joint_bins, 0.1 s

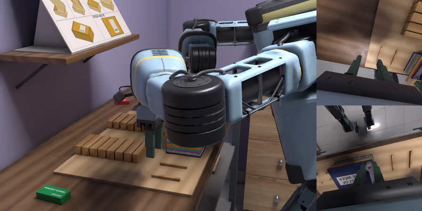R joints 106 2 -96 113 85 -85 -68, 289 63 952, 0 0 -100, 0 100 0, 21. L joints 94 67 -80 132 84 -92 64, 355 282 971, 0 0 -100, -1 -100 0, 45. Torso joints 468. Base. Camera 73 1080 1357, 31 -90 -31, -95 -32 0

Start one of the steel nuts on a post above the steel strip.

128 128 128 127 128 128 127 30 128 128 128 128 128 128 128 105 128 128 128 128
